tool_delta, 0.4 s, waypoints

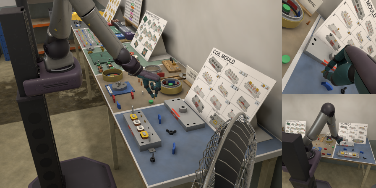R 37 610 1159, 13 98 -16, 98 -10 19, 0, tips 15 41 124, 16 54 126, 7 44 66, -10 42 59, -22 40 53. Base. Camera 706, -2 46 89, 100 4 0

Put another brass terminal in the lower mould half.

R376451519497495498500t501508498i501492498m500500500r500500499l501499500 B500500500
